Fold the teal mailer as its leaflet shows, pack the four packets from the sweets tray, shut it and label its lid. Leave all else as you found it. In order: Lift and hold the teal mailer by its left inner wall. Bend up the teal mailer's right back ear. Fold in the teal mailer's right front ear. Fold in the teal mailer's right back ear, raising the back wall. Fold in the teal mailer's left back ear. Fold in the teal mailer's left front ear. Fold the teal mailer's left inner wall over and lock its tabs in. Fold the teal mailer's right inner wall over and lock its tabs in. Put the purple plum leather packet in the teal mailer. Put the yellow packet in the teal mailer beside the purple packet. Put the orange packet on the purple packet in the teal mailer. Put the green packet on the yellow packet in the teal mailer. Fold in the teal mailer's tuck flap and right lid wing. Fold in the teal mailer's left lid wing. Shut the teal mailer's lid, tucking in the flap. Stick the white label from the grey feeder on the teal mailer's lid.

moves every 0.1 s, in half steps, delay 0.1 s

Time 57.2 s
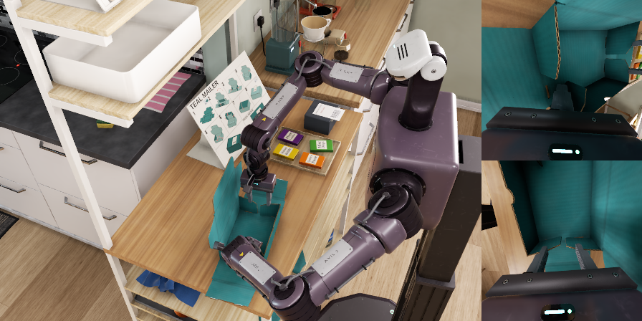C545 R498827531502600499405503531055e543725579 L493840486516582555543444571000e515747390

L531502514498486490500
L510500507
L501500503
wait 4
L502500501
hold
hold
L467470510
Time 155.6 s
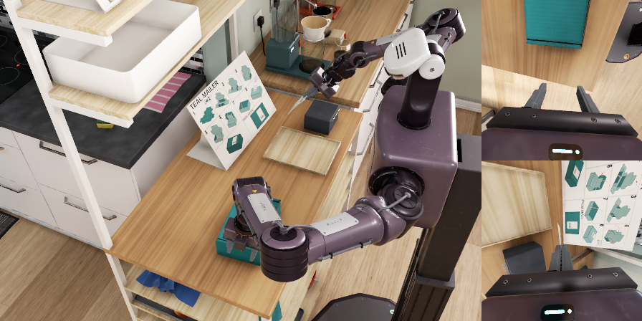C545 R544795635443577528431436534000e649703595 L483806463486599505593515466055e509707393

R420494428500496500500 L495500517501500498496
R422494424 L492502518
R423494421499498502500 L491502520499500497495
R428496419502498501500 L491502520
R432496416500496500500 L494500519499500497495
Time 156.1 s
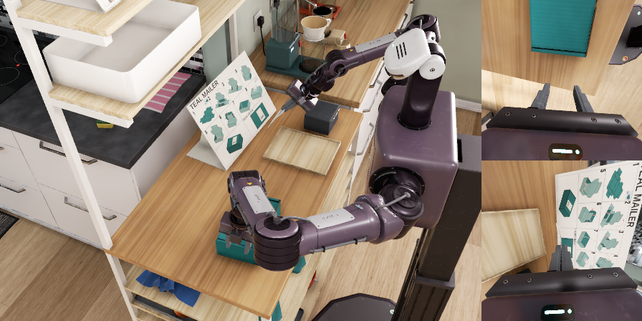C545 R523794615442577527431436533000e636712605 L480806469488599504593512466046e506707400

R436496411 L494500519
R440498408500498500500 L492500518501500498496
R445498406502498501500 L492502518499500497500e491496531
R448498403502498501500e396550507 L492502518499500497495
R454500401500496500500 L494500519
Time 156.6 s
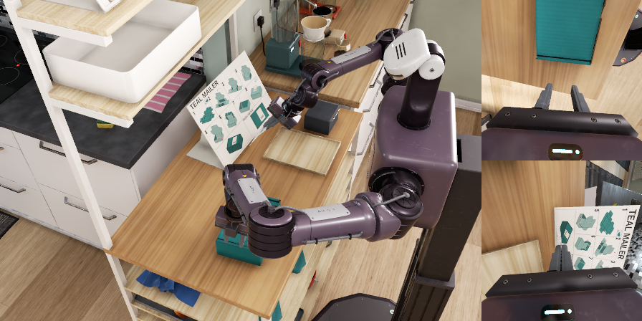C545 R505794590441576526430436531000e614727611 L477807475491600503594510466032e503707407

R456498400 L494500519499500497495
R462500396500498500500 L494502519
R465500395500498500500 L494502519501500498496
R470502393500498500500e379522456 L492500518501500498500
R475502391500498500500e376494448 L491500520499500497495
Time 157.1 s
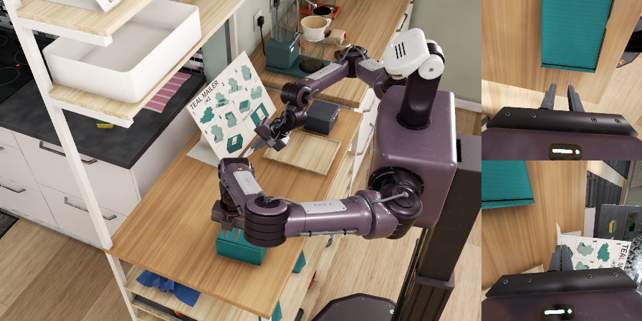C545 R494795563440577524429436529000e584739607 L475807481493600503594508466023e502708414

R480502391500498500500e378470440 L493500521499500497500
R482502390500498500500e379444428 L494500519499500497496
R488502388500498500500e384428415 L494500519
R493502390e397422401 L494500519501500498495
R500504391499498497500e415430393 L494500519501500498500
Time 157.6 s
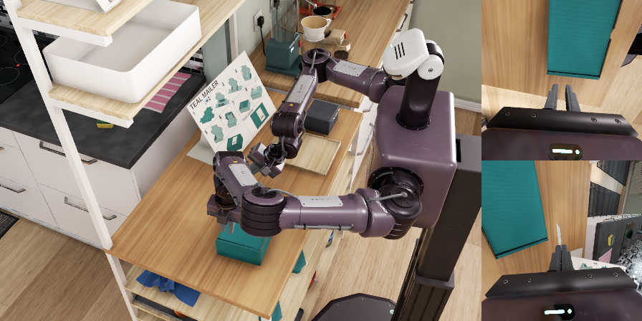C545 R488796533439576523429435527000e551728588 L472808487495600501594505466009e500708421

R505504398e434450395 L494500519499500497500
R508502436500498500500e464474432 L499500513
hold
hold
L503498503
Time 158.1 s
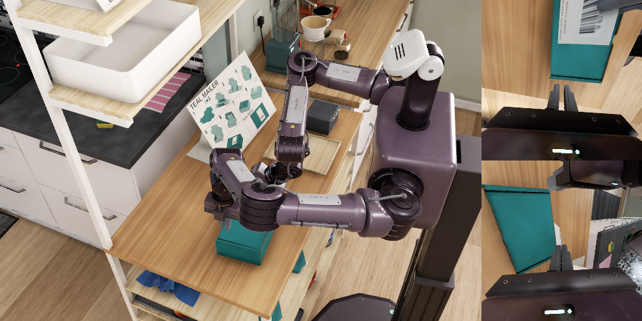C545 R488797516440576523428435526000e536716567 L471808490497600501594503466008e500709426

hold
hold
hold
L502500496
hold
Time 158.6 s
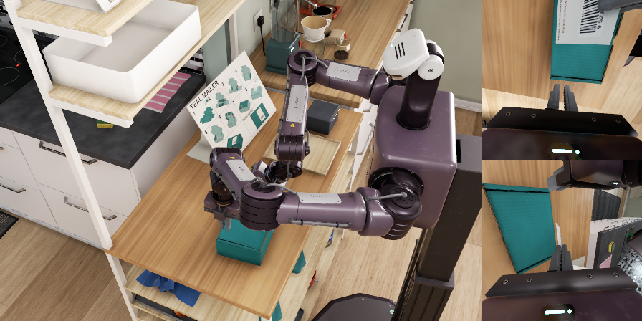C545 R488797516440577522428436526000e536716568 L471808490497600501594503466008e500709426

hold
hold
R504518502e499500497
R504538502e498490490
R507540499e495486482
R513534495e494490480
